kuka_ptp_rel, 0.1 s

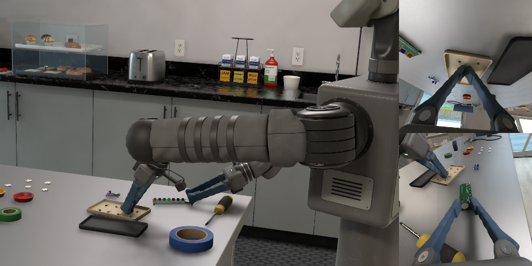R joints 70 55 -104 108 -14 -17 -83, 594 -119 26, 65 64 -42, 70 -71 0, 24. L joints 82 20 -99 84 78 -87 -69, 675 81 20, 49 10 -86, -21 98 0, 0. Camera -397 1285 615, 56 -80 -22, -81 -58 5

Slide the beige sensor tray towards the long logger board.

R: PTP_REL {A1 -4.95, A2 0.27, A3 6.20, A4 -1.98, A5 -3.95, A6 6.17, A7 -2.58}
L: PTP_REL {A1 0.08, A2 0.30, A3 -0.26, A4 1.75, A5 0.02, A6 -0.91, A7 1.69}
